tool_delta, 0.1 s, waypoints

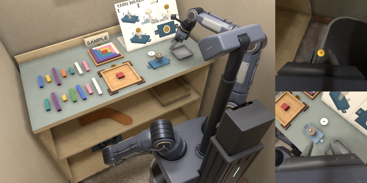R 164 770 1088, -45 88 14, 29 0 96, 56. L 162 1437 789, 49 79 37, 60 0 -80, 45. Camera 1742, -4 73 68, 100 5 0

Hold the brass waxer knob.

R501500500500501501500 L500500500500498500500
